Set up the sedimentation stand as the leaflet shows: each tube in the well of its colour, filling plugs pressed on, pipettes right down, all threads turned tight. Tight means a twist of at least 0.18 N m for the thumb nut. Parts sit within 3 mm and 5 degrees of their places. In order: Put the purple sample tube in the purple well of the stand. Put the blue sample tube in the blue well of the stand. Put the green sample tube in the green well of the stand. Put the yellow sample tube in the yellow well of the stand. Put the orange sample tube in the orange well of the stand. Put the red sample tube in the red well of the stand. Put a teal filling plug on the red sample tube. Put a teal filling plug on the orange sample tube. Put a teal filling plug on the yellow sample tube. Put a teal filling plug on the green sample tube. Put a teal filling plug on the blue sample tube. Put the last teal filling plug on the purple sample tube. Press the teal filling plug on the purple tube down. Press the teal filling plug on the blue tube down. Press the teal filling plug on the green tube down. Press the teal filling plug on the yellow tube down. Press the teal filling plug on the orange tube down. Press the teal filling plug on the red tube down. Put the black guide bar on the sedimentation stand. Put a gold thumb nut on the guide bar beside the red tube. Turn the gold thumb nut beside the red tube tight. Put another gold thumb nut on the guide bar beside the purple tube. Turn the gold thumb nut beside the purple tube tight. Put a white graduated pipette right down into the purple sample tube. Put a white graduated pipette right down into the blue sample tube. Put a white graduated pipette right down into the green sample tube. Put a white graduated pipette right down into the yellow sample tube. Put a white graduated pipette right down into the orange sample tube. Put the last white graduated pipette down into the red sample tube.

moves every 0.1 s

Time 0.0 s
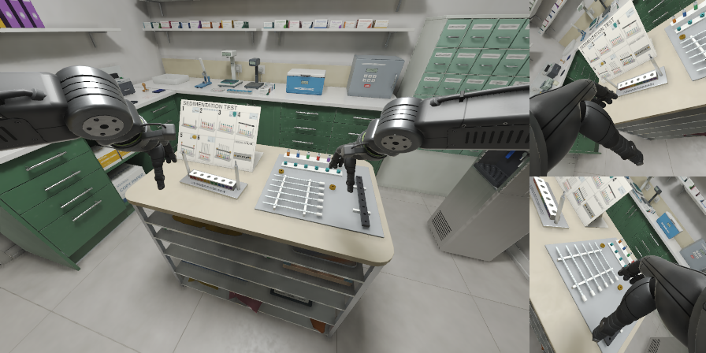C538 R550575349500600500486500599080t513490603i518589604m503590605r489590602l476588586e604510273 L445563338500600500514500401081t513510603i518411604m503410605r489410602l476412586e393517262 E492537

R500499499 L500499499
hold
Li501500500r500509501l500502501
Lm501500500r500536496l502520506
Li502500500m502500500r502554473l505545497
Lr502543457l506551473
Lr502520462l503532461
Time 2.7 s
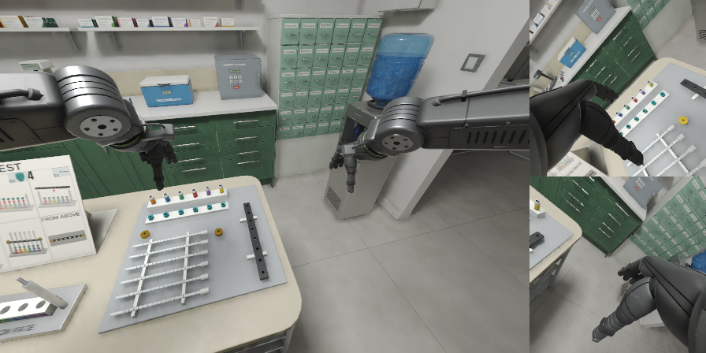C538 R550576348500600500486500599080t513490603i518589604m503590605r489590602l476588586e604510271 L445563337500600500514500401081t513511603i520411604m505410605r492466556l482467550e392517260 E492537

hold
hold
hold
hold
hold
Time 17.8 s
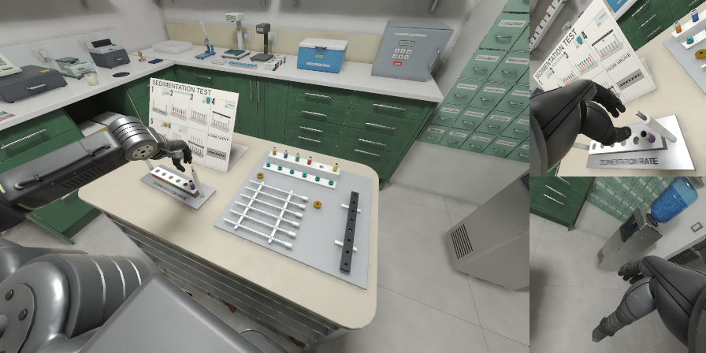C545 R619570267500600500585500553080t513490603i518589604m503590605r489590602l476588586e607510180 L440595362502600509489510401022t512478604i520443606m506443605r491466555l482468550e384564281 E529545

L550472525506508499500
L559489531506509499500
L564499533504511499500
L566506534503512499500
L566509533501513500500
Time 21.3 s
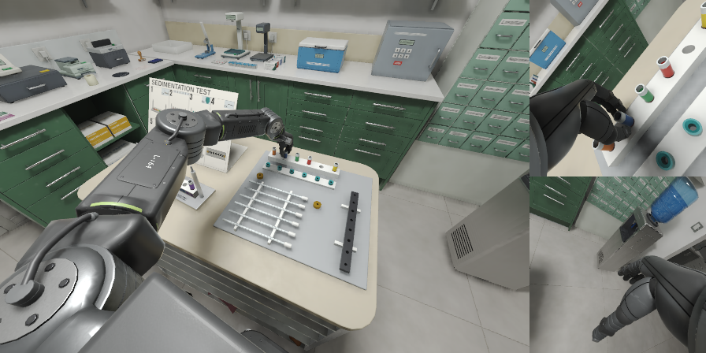C545 R619570267500600500585500553080t513490603i518589604m503590605r489590602l476588586e606510179 L521620406500600500438500421017t512476604i520446606m506446605r491466555l482468550e456556336 E529545

Lt500496500i500504500m500505500
Lt500499500m500501500
Lt501496499i499504499m500501499r500500499
L499498499t501494498i499504498m500501499r500500497l500500498
L499492499t501496499
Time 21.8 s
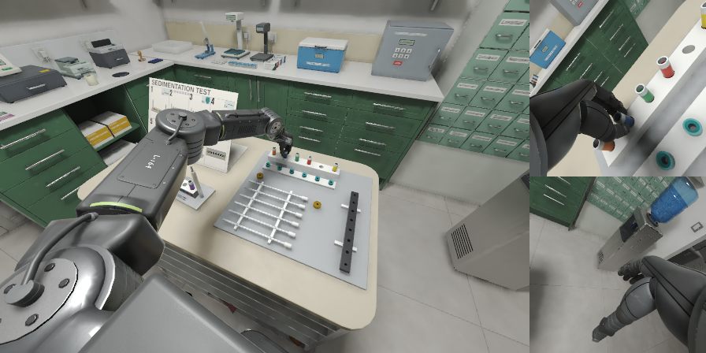C545 R619570267500600500585500553080t513490603i518589604m503590605r489590602l476588586e606510179 L521620406500600500438500421011t512473604i520450606m505450604r491466554l482468549e456556336 E529545

L499484499t501495499i500504499m500502500l501500498
L499473498t501496499r500500498l501499498
L496463497501499500500
L484458492502496499500t501495499i499505499r500499498
L470457486503493498500t501494498i499505498m500502499r500499498l500499499
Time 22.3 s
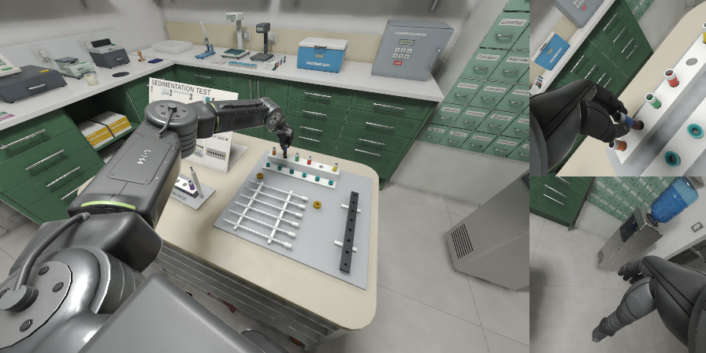C545 R619570267500600500585500553080t513490603i518589604m503590605r489590602l476588586e606510179 L520610405501600501439501421010t512473604i521450606m506451605r492466551l483467546e452551336 E529545

L454467479504490497500t501492498i498506498l500500498e442474489
R498499499500500499500 L443480473504488497500t501491498m499503499r500500498l500500498e434481483
L437491469505487496500t502490497i499507498m499503499r500499498l500500498e430489477
L435496468505486496500t502489496m500503498e430500472
L435498468505486497500i499508497r500499498l500499499e435505469
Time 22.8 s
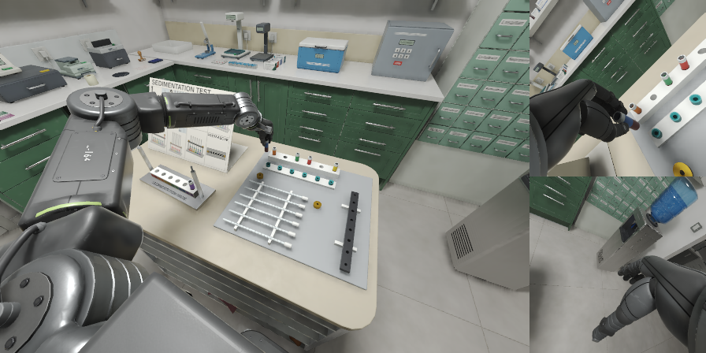C545 R619570267500600500585500553080t513490603i518589604m503590605r489590602l476588586e606510179 L499601396504600509453510412008t512471604i521450606m505452604r492464548l482466544e426544329 E529545

L436498468504485498500t502490497i498509497m500503499
L436499468503485498500m500504499
L436499469502485499500
L435499469501486499500
L435499470500486500500
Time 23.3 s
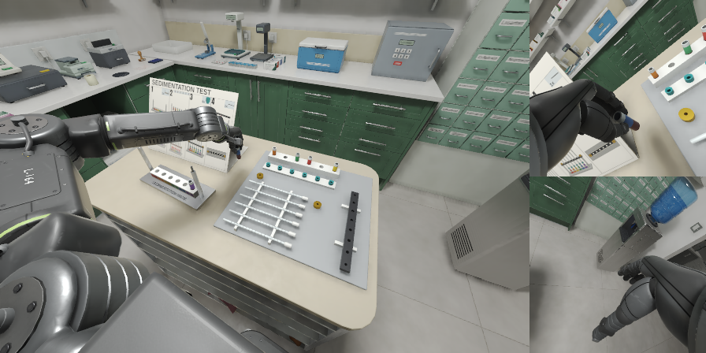C545 R619570267500600500585500553080t513490603i518589604m503590605r489590602l476588586e606510180 L474601385505599515472515405008t512472604i521451606m505452604r492464547l482465543e403549314 E529545

L435499470498486501500
L435499470497487501500t503491498i498507498m500502499
L435499470496487501500
L435500470496488501500e473523447
L437503471495489501500t502493498i498507498e479523450
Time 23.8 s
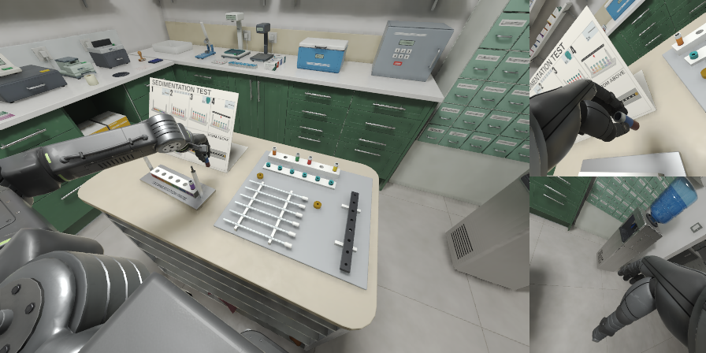C545 R619570267500600500585500553080t513490603i518589604m503590605r489590602l476588586e606510180 L448600373502599513489513401008t513472604i521450606m506452604r492464547l482465543e388558294 E529545

L441508473494490501500t502494499i498506498m500501500
L453516478492492501500t502496499m499500500r500500501l500500501
L466523485491494501500t501496499i499505498m500499500r500501502l500500502
L481524491492496501500t501497499r500501503l501501502
L491521496494498501500i499504499r500501503l501501502
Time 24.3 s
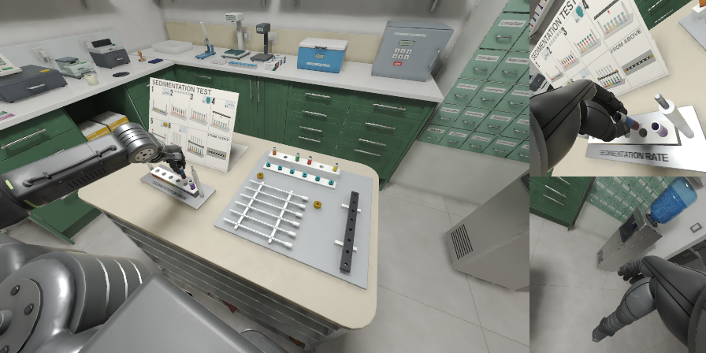C545 R619569267500600500585500553080t513490603i518589604m503590605r489590602l476588586e606510180 L431606366500600503500503400010t513473605i520450606m505451604r492465549l482466545e384563281 E529545

L497514498t501495499l501501502
Ll500500501
Lt501494498i499505498m500501500
hold
Lt501495499
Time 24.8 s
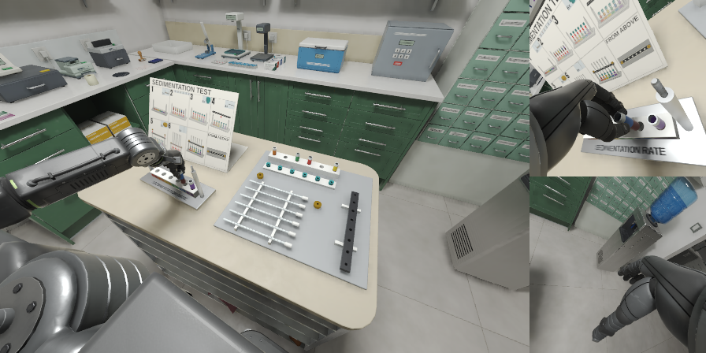C545 R619570267500600500585500553080t513490603i518589604m503590605r489590602l476588586e606510180 L430610365500600500500500400010t513473604i520450606m506451605r492465551l482466546e384562281 E529545

Lt501494499
Lt501492498i499506498m500502499r500500499l500500499
Lr500499498
Lt501494498i499505498
L501499499m500501500
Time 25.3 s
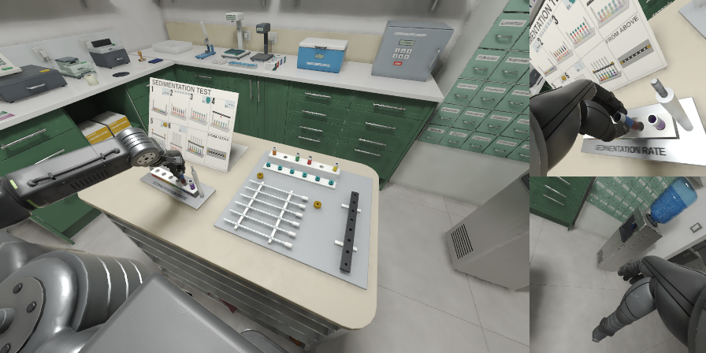C545 R619570267500600500585500553080t513490603i518589604m503590605r489590602l476588586e606510180 L430610365500600500500500400009t512473604i520450606m506452604r492465550l482466545e384562281 E529545

Li499505499
Lt502493499
Lt502492498i499506498m500502499l500499499
Lt502493498
Lt501495498i499505498m500501499
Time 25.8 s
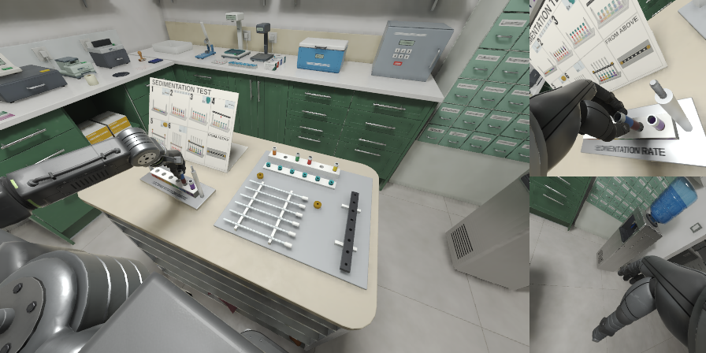C545 R619570267500600500585500553080t513490603i518589604m503590605r489590602l476588586e606510180 L430610365500600500500500400009t512472604i520450606m506452605r492464549l482466544e384562282 E529545

Lt501496499l501500500
L500500498500500499500t501495499r500501501l501501501
L500502498501500498500t502492498m500502500
L499505498501500497500t502491498i499505499r500500499l500500499
L499507498
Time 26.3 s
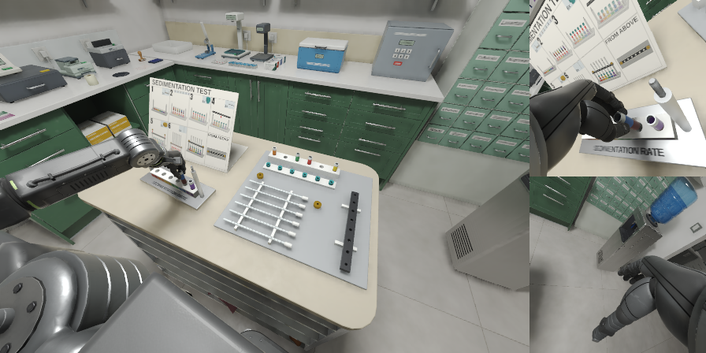C545 R619570267500600500585500553080t513490603i518589604m503590605r489590602l476588586e606510180 L430611365501600501500501400009t512472604i520450606m506452605r492465550l482466545e384562281 E529545

L499510498t501493498i499506498
L500512499t501495499i499506498m499501499
L500513499t501496499i499505498r500500501l500500501
L500514499e501504501
L500512499r500500502l500500502e501504501
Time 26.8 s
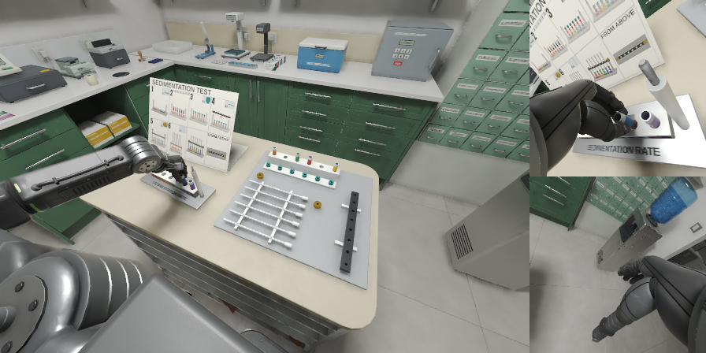C545 R619570267500600500585500553080t513490603i518589604m503590605r489590602l476588586e606510180 L430616365502600501500501400009t512473605i521451606m505452604r492465549l482466545e384562281 E529545

L500507499e501503501
Lm501500500
hold
hold
Lt501496499i499503499
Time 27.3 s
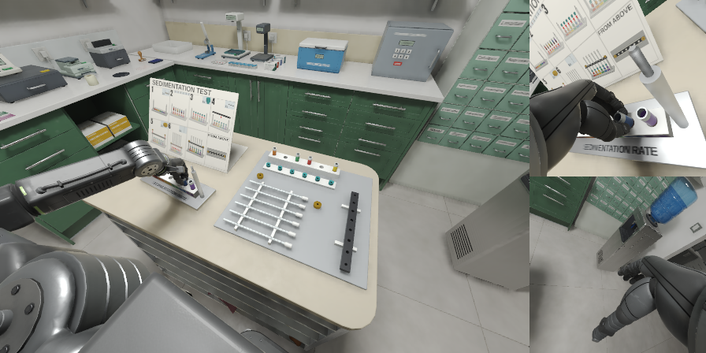C545 R619570267500600500585500553080t513490603i518589604m503590605r489590602l476588586e606510180 L430618365502600501500501400009t512473605i521451606m506451605r492465551l482466546e384563281 E529545

Lt500499500i500501500
Lt500501500i500499500m499500500
Lt500501500i500499500m500499500
Lt500502500i500498500m500497500
Lt500503500i500498500m500497500
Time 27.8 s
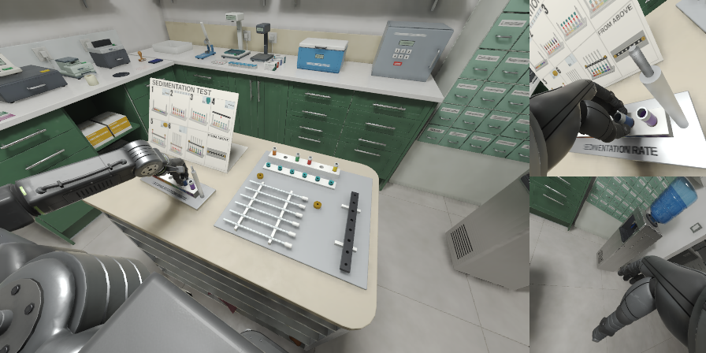C545 R619570267500600500585500553080t513490603i518589604m503590605r489590602l476588586e606510180 L430618365502600501500501400012t512475605i521449606m505450605r492465551l482466546e384563281 E529545

Lt500505500i500493500m500494500r500500501l500500501
Li499494500r500500502l500501502
Lt501502500i499496500m500496501l501501502
Lr500500502l501501502
Ll500501502
Lm500499500r500500501
L500498499r500501501l500500501
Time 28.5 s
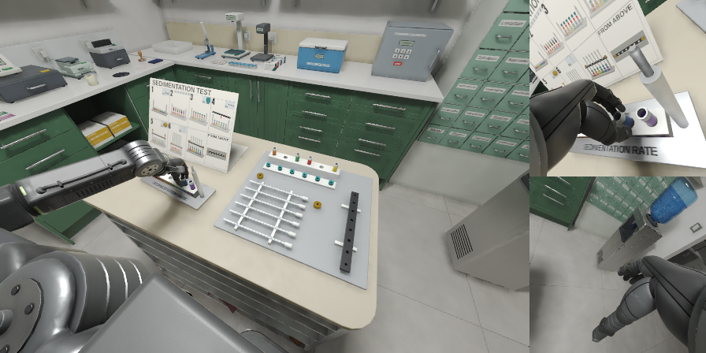C545 R619570267500600500585500553080t513490603i518589604m503590605r489590602l476588586e606510180 L430618365502600501500501400023t513479605i520442606m505443605r492465554l482468549e384563281 E529545

L500493499
L500486499501500500500r500501501
L500475498503500500500
L501465499504500500500r500500501
L507455501505501500500
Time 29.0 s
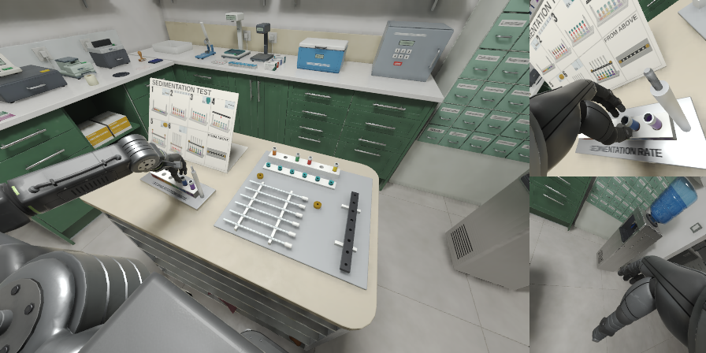C545 R619570267500600500585500553080t513490603i518589604m503590605r489590602l476588586e606510180 L430611365502600503500503400024t513479605i520442606m505443605r492466555l482467550e384563280 E529545

L517450504506503500500
L533456509507506500500
L548467515507508500500
L559480519506510500500
L564489521505511500500
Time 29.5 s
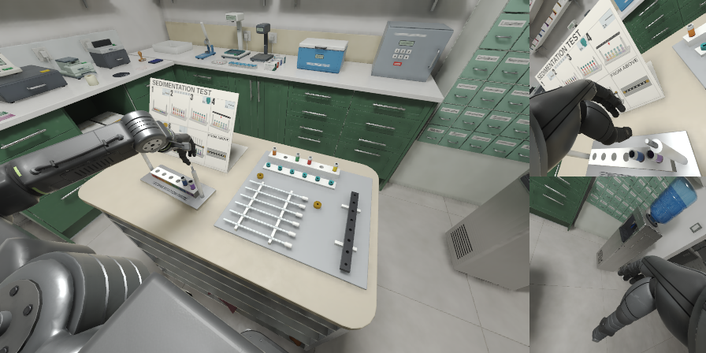C545 R619570267500600500585499553080t513490603i518589604m503590605r489590602l476588586e606510180 L443596370503599511493512401024t513479605i520442606m505443605r492466555l482467550e386559289 E529545

L566495521504512500500
L567497521503513500500
L567500521502514500500
L567502521501514500500e540478548
L567504522499515500500
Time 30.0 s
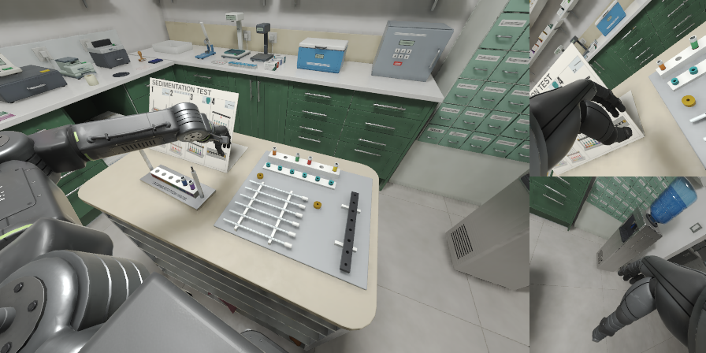C545 R619570267501600500585499553080t513490603i518589604m503590605r489590602l476588586e606510180 L470595379505599514475515404024t513479605i520442606m505443605r492466555l482467550e398551309 E529545

L567505523498515500500
L567506523498515501500
L567507523497515501500
L567507523497515502500
L567507523496515502500
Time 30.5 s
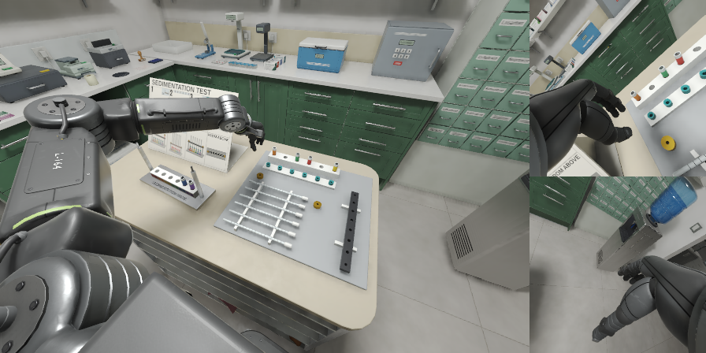C545 R619570267501600500585499553080t513490603i518589604m503590605r489590602l476588586e606510180 L497598388505600508456510411024t513479605i520442606m505443605r492466555l482467550e419544326 E529545

L567506523497515502500e569495528
L567507523497515502500
L566510523497515503500
L563515522497514503500
L552527518498511502500
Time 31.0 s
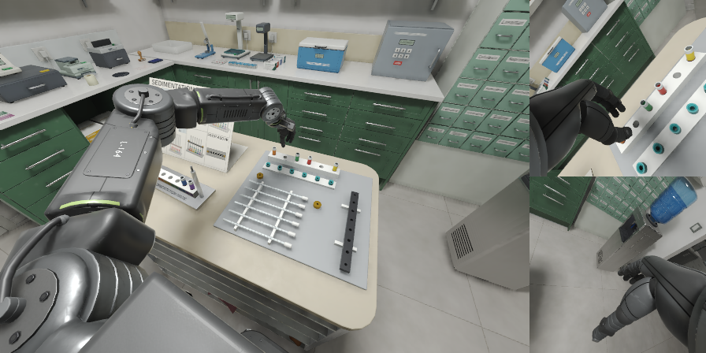C545 R619570267500600500585499553080t513490603i518589604m503590605r489590602l476588586e606510179 L523602397501600501438502421024t513479605i520442606m505443605r492466555l482467550e448545335 E529545

L538538513499508501500
L522543507500505500500
L510541503
L502533501
L499523500
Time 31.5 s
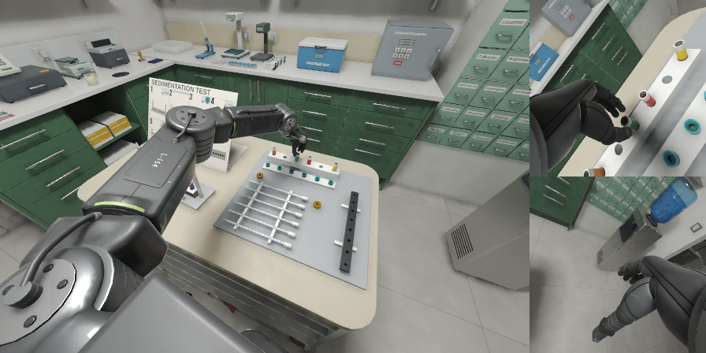C545 R619570267500600500585500553080t513490603i518589604m503590605r489590602l476588586e606510179 L533616401500600500432500426024t513479605i520442606m505443605r492466555l482467550e462556336 E529545

L499514500
hold
hold
hold
L498499499
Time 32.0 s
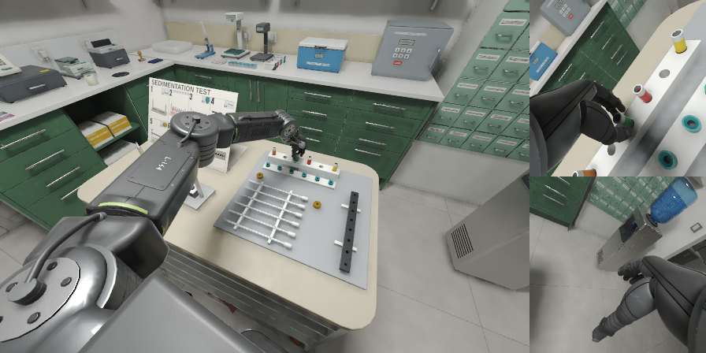C545 R619570267500600500585500553080t513490603i518589604m503590605r489590602l476588586e606510179 L533620401500600500432500426024t513479605i520442606m505443605r492466555l482467550e463558335 E529545

hold
hold
Lt500496500i500505500m500503500
Lt500494500i500507500m500505500
Lt500494500i500507500m500505500
